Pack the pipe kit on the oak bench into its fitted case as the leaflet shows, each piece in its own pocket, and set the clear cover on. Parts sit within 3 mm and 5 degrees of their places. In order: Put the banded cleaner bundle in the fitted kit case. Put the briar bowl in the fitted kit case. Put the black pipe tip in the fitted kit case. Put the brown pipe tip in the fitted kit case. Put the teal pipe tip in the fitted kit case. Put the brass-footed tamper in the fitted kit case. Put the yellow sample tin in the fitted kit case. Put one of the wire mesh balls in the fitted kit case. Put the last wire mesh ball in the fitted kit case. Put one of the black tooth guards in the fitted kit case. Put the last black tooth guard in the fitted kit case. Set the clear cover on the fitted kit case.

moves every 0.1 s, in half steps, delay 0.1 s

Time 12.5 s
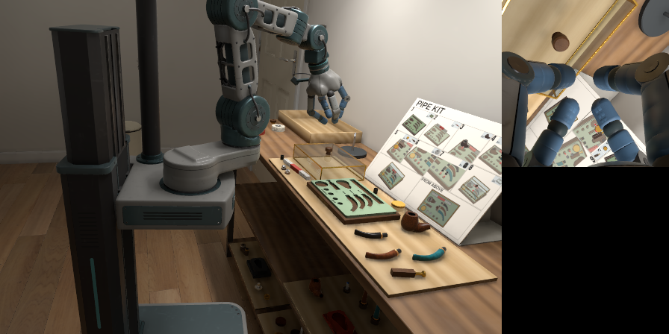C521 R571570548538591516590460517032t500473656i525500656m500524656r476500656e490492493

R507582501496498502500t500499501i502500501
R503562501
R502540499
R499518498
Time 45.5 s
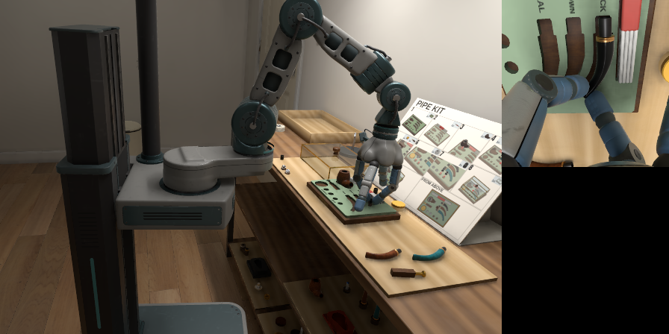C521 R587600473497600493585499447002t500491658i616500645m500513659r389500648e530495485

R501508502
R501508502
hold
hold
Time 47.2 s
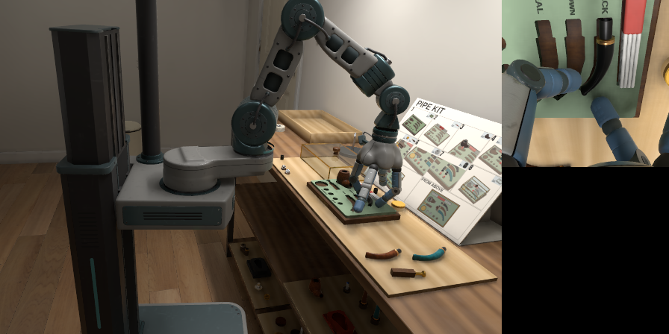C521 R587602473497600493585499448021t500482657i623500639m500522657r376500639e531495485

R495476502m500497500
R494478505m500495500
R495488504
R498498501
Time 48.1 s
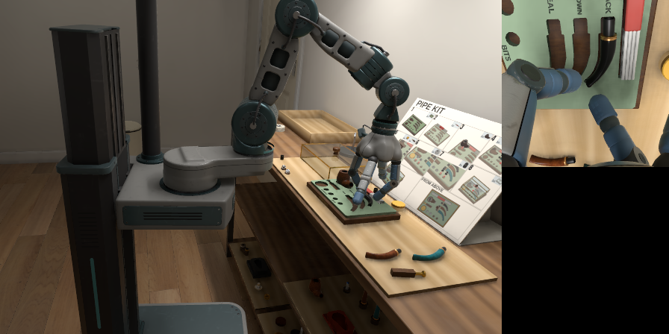C521 R586596473496600493585500447018t500482657i624500638m500518658r376500638e527494485

R468490409499556459500
R464498404503564448500
R466500410509568448500e423498519
R469500411517574468500e478502514
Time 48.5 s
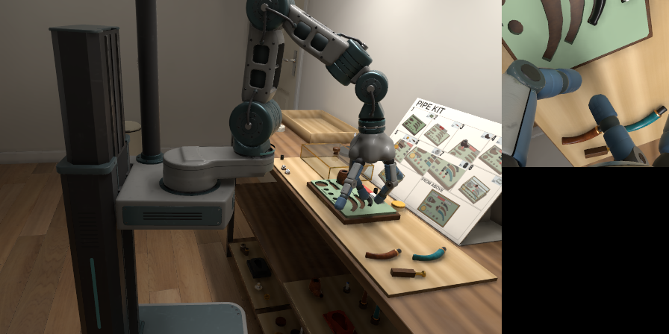C521 R581592457520598492558481421017t500482657i624500638m500518658r376500638e511491484

R472500407524576496500e527500481
R476502403526574524500
R477506405526568539500
R480522417520558535500
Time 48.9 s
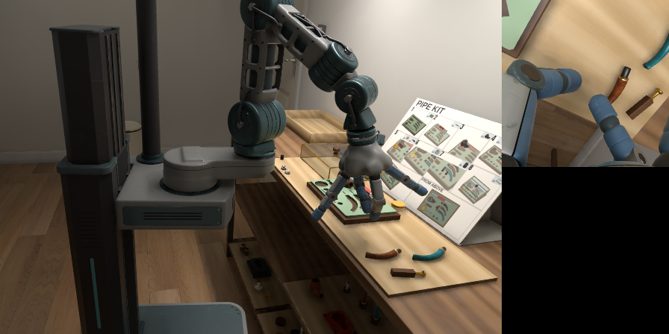C521 R575592437522597493506492401017t500482657i624500638m500518658r376500638e513491480

R482540429511546524500
R487544456505530511500
R494538481502514504500
R498522495498504501500
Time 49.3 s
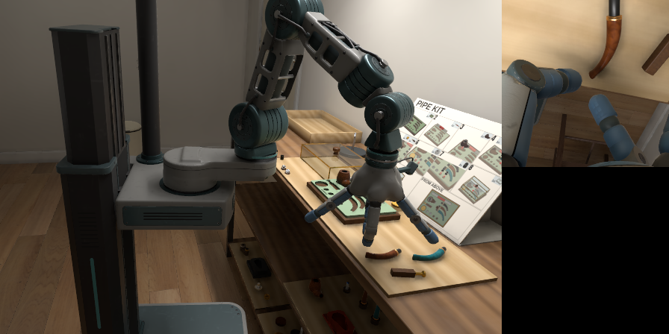C521 R571599422502600500472501404017t500482657i624500638m500518658r376500638e525494464

hold
hold
hold
R508512499
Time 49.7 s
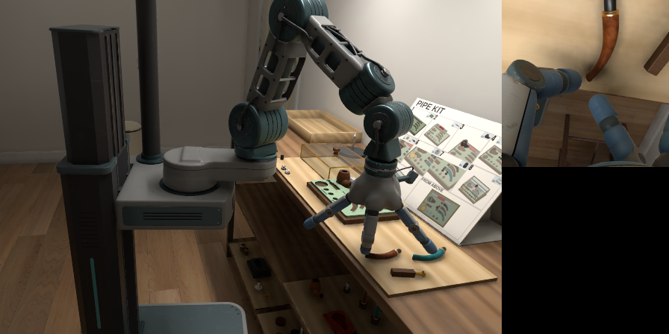C521 R570602422502600499470500405017t500482657i624500638m500518658r376500638e527495463

R515524495
R513528494
R505522498
R500512500
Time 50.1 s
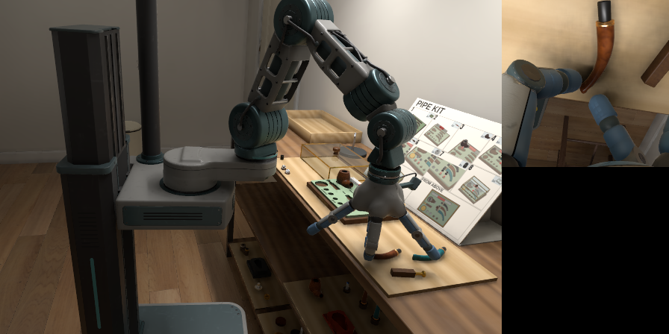C521 R572606421502600499470500405017t500482657i624500638m500518658r376500638e530497460

hold
hold
Rt500505500m500495500
hold
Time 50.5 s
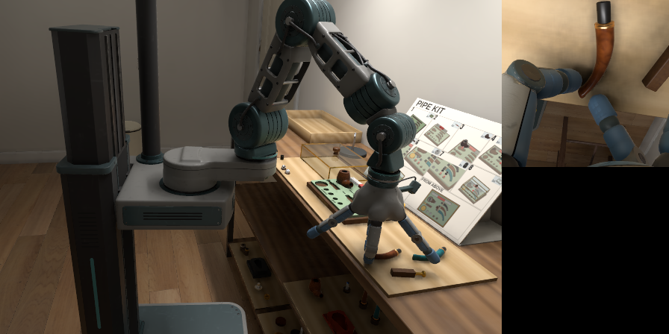C521 R572607421502600499470500405017t500482657i624500638m500518658r376500638e530497460

Rt500505500m500494500
Rt500505500m500493499
Rt500505500m500493499
Rt500505500m500493499
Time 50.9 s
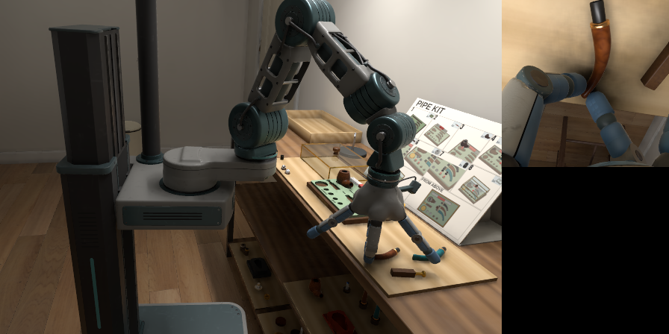C521 R572607420502600499470499405005t500489658i624500638m500513658r376500638e530497460

Rt500502499m500495498
Rt500503498i498500502m500493496r503500502
Ri496500504r504500504
Rt500505498i495500504m500492496r506500505
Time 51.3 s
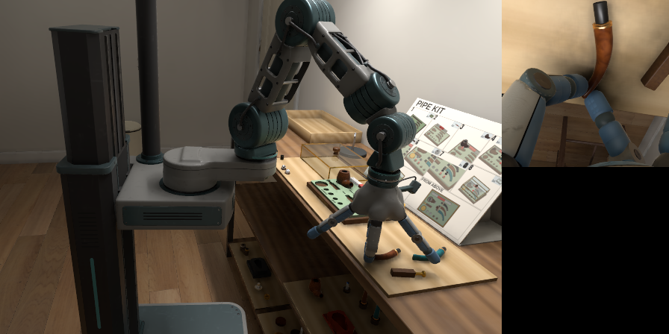C521 R572607420502600499470499405003t500490658i623500639m500512658r378500640e530497460

Ri496500504m500492497r507500505
Ri496500503r505500504
Ri495500504r506500504
hold
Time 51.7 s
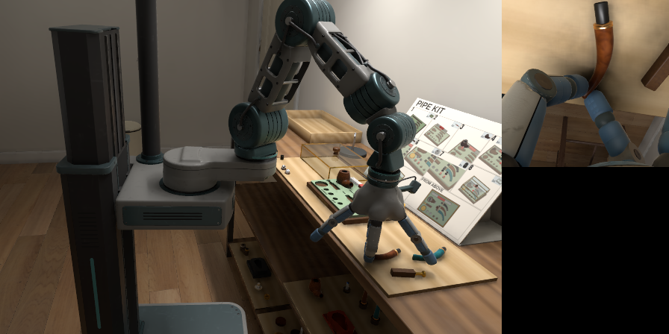C521 R573607421502600499470499405003t500491658i617500644m500512659r385500645e530497460

R501500502
R502494504
R500476504502498499500
R500456511500492500500
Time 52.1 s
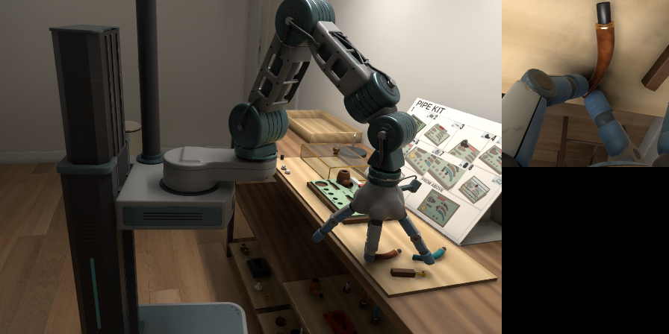C521 R573606421502600499470500405002t500490658i614500646m500512659r388500648e530497460

R506446539498472501500
R515448572497450503500
R516466589498436505500
R517488591498430505500
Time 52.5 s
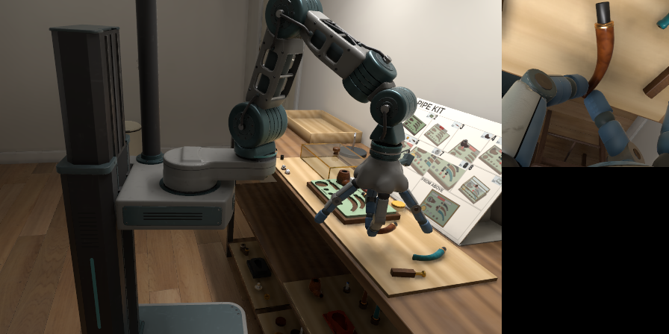C521 R575596432501600498496498400002t500490658i614500646m500512659r388500648e525494469

R516500589498426505500
R515500587498426505500
R516500589499428507500
R517500591499430507500
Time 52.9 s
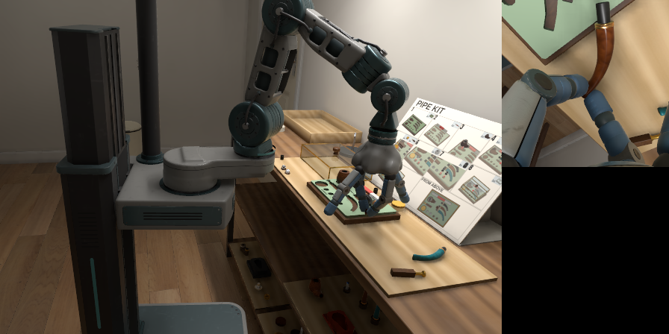C521 R578595451499600496548497413002t500490658i614500646m500512659r388500648e522493478

R515504587500440504500
R513508578502454504500
R510518546502474504500
R505526520501490502500
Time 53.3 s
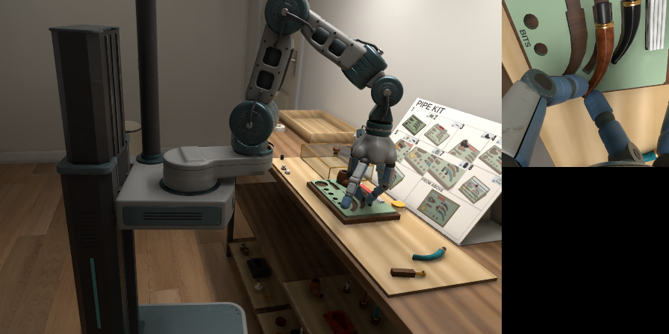C521 R581596468497600495579499439002t500490658i614500646m500512659r388500648e523493485

R502520504
hold
hold
R499500498
hold
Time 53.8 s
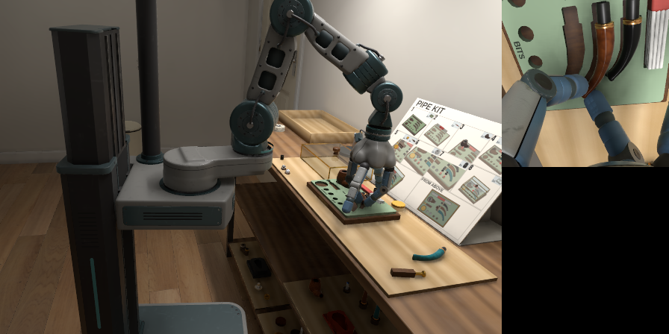C521 R581600469496600495580500440002t500490658i614500646m500512659r388500648e525493485

hold
R501502497500496500500
R501506497500494500500
R502508499
R500508500
